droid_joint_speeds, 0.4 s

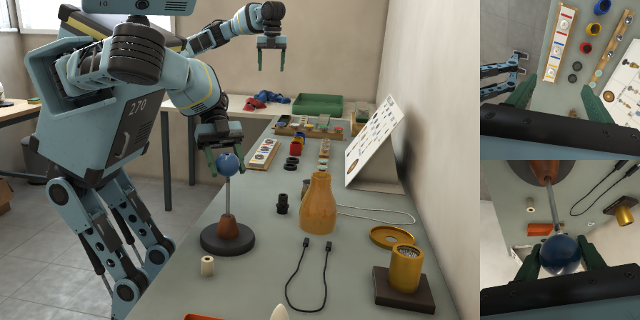R joints 132 37 -122 127 61 -105 -35, 466 -282 199, 44 -62 -65, 82 57 2, 58. L joints 156 71 -110 102 107 -106 125, 426 431 361, 1 0 -100, 100 8 1, 74. Torso joints 434. Base. Camera 709 -1115 529, -24 91 -33, 97 26 2

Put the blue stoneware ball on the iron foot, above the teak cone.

[-0.05, 0.00, -0.02, -0.01, -0.04, 0.03, 0.02, 0.56, 0.00, 0.00, 0.00, 0.00, 0.00, 0.00, 0.00, 0.33, 0.000, 0.000, 0.000, 0.000]
